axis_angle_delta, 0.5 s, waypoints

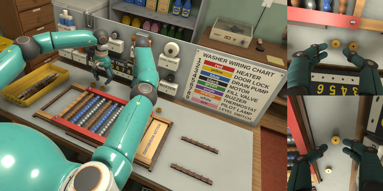R 671 -77 74, -1 0 -100, 100 0 -1, 35, tips 0 -26 145, 12 26 146, -12 26 146. L 639 105 76, 1 -1 -100, -8 100 -1, 36, tips 0 27 145, 12 -26 146, -12 -26 146. Base. Camera -93 -379 710, 73 25 -64, 41 -91 11

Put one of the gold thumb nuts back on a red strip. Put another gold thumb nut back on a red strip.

right position: 0.1 0.0 -3.9; gripper: 3.5; thumb: 0.0 0.0 0.0; index: 0.0 0.0 0.0; middle: 0.0 0.0 0.0
left position: -0.1 0.4 -3.9; gripper: 3.6; thumb: 0.0 -0.1 0.0; index: 0.0 0.0 0.0; middle: 0.0 0.0 0.0
base: 0.0 0.0 0.0
